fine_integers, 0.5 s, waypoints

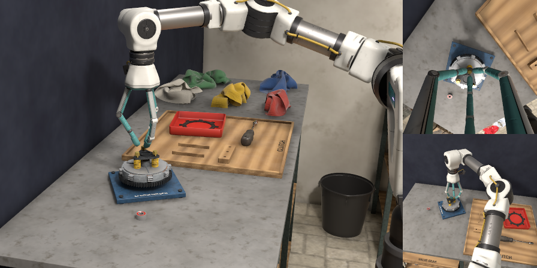R 675 -18 115, -1 0 -100, -96 -27 1, 16, tips 0 -15 200, 13 7 200, -12 7 200. Base. Camera 274 1241 609, 18 -92 -34, -98 -20 2
67502,-1777,11463,25003,-18956,-99,1601,0,-1453,19966,1254,750,19986,-1216,710,19981,0,0,0

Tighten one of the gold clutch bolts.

67430,-1694,11452,31416,204,-10,1568,0,-1412,19971,1197,781,19978,-1189,686,19981,2,85,1
